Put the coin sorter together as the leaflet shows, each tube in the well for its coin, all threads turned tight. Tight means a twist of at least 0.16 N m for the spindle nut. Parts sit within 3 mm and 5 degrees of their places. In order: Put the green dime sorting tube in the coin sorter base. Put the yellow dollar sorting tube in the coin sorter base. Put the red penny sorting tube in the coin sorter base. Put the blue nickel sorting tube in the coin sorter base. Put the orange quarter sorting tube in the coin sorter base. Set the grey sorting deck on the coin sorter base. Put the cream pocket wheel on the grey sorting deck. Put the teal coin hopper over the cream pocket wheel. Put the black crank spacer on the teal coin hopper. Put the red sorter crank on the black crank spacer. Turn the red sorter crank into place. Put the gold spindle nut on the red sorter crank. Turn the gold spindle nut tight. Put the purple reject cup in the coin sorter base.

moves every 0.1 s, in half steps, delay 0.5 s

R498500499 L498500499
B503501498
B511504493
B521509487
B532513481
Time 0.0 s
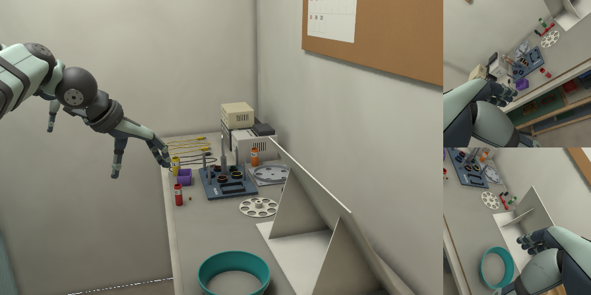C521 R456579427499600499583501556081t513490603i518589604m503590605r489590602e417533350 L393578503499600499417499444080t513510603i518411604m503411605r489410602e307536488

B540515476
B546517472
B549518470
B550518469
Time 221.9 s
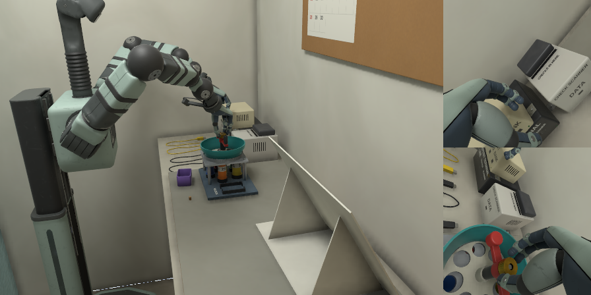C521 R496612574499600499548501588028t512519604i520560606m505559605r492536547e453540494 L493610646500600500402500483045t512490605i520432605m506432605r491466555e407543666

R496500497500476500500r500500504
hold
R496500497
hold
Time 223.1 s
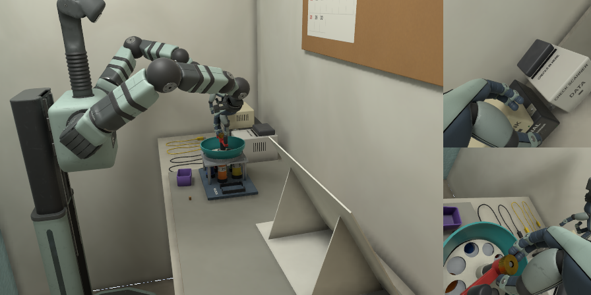C521 R496612574499600500451500587026t513520604i520559606m506559605r492534555e460547505 L493610646500600500402500483045t512490605i520432605m506432605r491466555e407543665

Ri499491497
R496500499500524500500t502515495i499490497m500494498r500500498
R496500499500568500500t502512497i499492498m500496499r500500498
R496498499500600500500t503513497r500500498e476482437
R496498499500610500500r500500498
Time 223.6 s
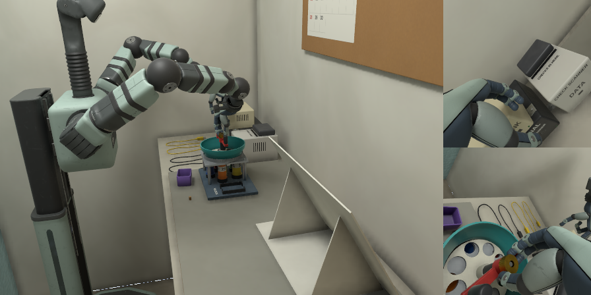C521 R496612573499600500451500587019t512523604i520556605m505555604r492534553e460547505 L493610646500600500402500483045t512490605i520432605m506432605r491466555e407543665

R496500499500610498500t503515496r500500498
R498500502500608498500
R498500502500610500500t504514496m500495498r500501498
R498500502500610500500e478464571
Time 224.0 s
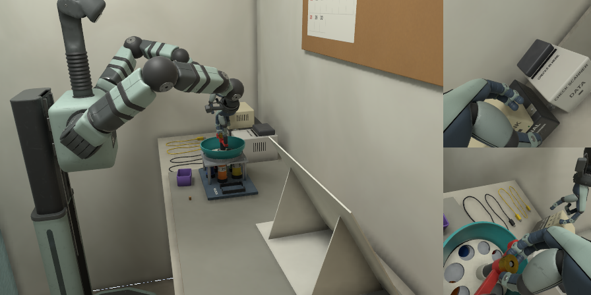C521 R496612573499600500492500600019t511523604i520555605m505554604r492534551e457544496 L493610646500600500402500483045t512490605i520432605m506432605r491466555e407543666

R498500502500610500500t504512496i498494498m500496498
R497500504500610500500t504512497r500501499
R497500504498610500500
R498500502498610500500t505514496i499493498m500495498
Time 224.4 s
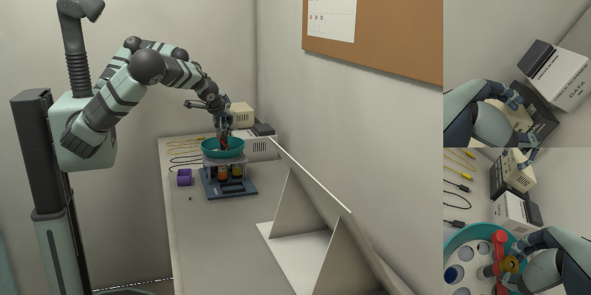C521 R496613573499600500567501574019t511523604i520555605m505555605r492534548e451537497 L493610646500600500402500483045t512490605i520432605m506432605r491466555e407543665

R497500504500586498500t505515496i499492498
R497500504500544498500
Rt505515496m500494498
hold
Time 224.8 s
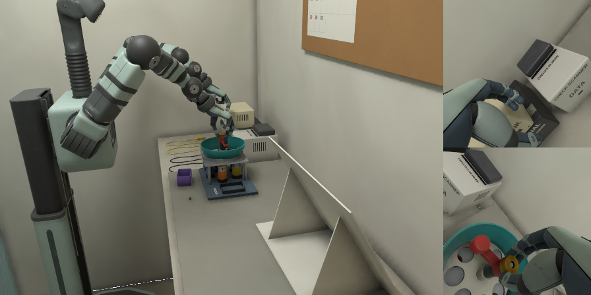C521 R496613573499600500600501502019t511523604i520555605m505555604r492536547e445532519 L493610646500600500402500483045t512490605i520432605m506432605r491466555e407543665

R498500502
R498500502500476502500t502507498i499496499m500497499
R500498500500436502500t499500500i500499500m500499500
R500498500500408500500t500499500i500501500m500501500
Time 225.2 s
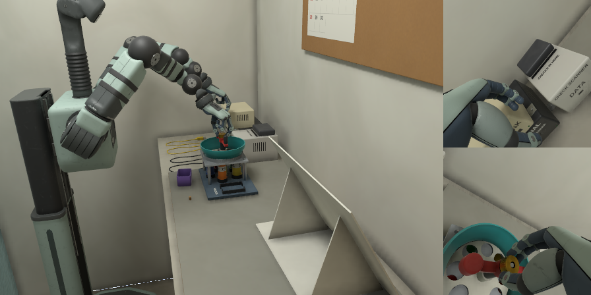C521 R495613573500600500593500463019t512524604i520555605m505555604r492536547e443534533 L493610646500600500402500483045t512490605i520432605m506432605r491466555e407543665

R498498500500398500500
R498496500500398500500t500500499i500501500m500501500
R498496500500398500500i500501500m500501500
R500498498500398500500t499498500i500503500m500503500
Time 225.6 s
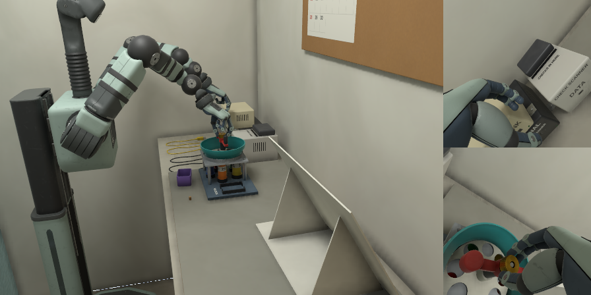C521 R496612573499600499599500483020t512522604i520555605m505555605r492536547e444532526 L493610646500600500402500483045t512490605i520432605m506432605r491466555e407543665

R500500498500400502500t499498500
R500502498500400502500t499498500m500501500
R500504498500398500500t500499500
R498504500502398500500i500501500r500499502
